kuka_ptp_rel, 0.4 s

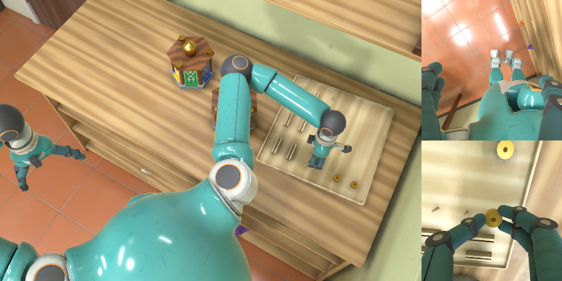R joints 105 49 117 126 93 79 -108, 97 -567 73, 0 -1 -100, -71 70 0, 14, tips 0 -16 145, 12 16 146, -12 15 146. L joints 131 71 -58 121 -47 106 -1, 300 145 376, 0 0 -100, 0 -100 0, 126, tips 0 75 145, 12 -74 147, -12 -74 147. Torso joints 436. Base. Camera -225 -51 1257, 41 -19 -89, -47 -88 -3

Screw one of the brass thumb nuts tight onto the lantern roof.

R: PTP_REL {A1 9.43, A2 -18.01, A3 -8.20, A4 3.76, A5 -7.05, A6 3.19, A7 -3.37}
R: GRIP(0.4)
L: PTP_REL {A1 0.08, A2 -0.09, A3 -0.01, A4 0.01, A5 0.04, A6 -0.01, A7 0.12}
